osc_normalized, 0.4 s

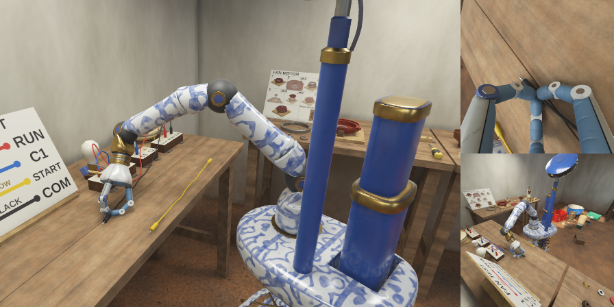R 416 444 7, -36 49 -80, 46 -65 -60, 5, tips 0 -12 131, 8 3 133, -10 5 133. Base. Camera -370 763 542, 64 -66 -39, -71 -70 3

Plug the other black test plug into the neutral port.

[0.070, -0.071, 0.268, -0.122, -0.259, 0.150, 1.00, 0.000, 0.013, -0.007, -0.019, -0.009, -0.016, 0.013, -0.007, -0.013, 0.000, 0.000, 0.000]
